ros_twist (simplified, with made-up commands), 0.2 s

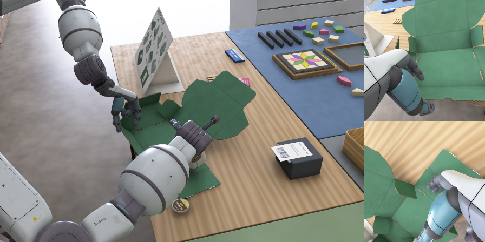R 681 -159 107, -2 96 -26, 25 -25 -94, 119, tips 21 -24 146, 30 140 148, 6 141 149. L 546 47 95, -8 -29 -95, -87 -44 21, 39, tips 21 -17 154, 21 -99 155, 8 -54 93. Base. Camera 302 -1141 941, 29 76 -58, 92 -38 -4

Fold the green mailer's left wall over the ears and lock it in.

right_twist: {linear: {x: 0.000, y: 0.000, z: 0.000}, angular: {x: 0.00, y: 0.00, z: 0.00}}
right_gripper: {position: 0.119}
right_thumb: {thumb_x: 0.000, thumb_y: 0.000, thumb_z: 0.000}
right_index: {index_x: 0.000, index_y: 0.000, index_z: 0.000}
right_middle: {middle_x: 0.000, middle_y: 0.000, middle_z: 0.000}
left_twist: {linear: {x: -0.023, y: -0.030, z: -0.170}, angular: {x: 0.12, y: -0.08, z: -0.25}}
left_gripper: {position: 0.039}
left_thumb: {thumb_x: 0.000, thumb_y: 0.000, thumb_z: 0.000}
left_index: {index_x: 0.000, index_y: 0.000, index_z: 0.000}
left_middle: {middle_x: 0.000, middle_y: 0.000, middle_z: 0.000}
cmd_vel: {linear: {x: 0.000, y: 0.000}, angular: {z: 0.00}}
